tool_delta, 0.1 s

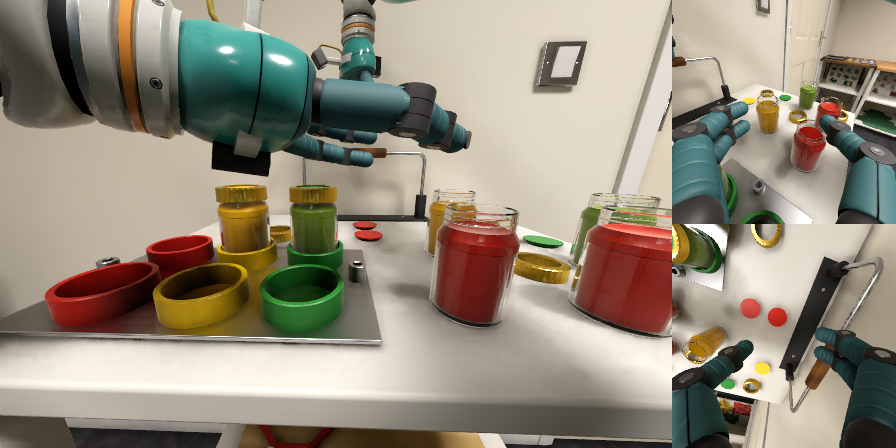R 38 -62 466, 0 100 0, -34 0 94, 66, tips 0 -42 141, 12 41 143, -12 41 143. L 49 -18 198, 86 16 48, 49 0 -87, 78, tips 0 49 145, 12 -47 147, -12 -47 147. Base. Camera 926, 0 25 97, 100 0 0

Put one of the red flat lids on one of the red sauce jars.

R500495497499500500499t500500500i500500500m500500500 L502504499500500501501t500500500i500500500m500499500 B469504497
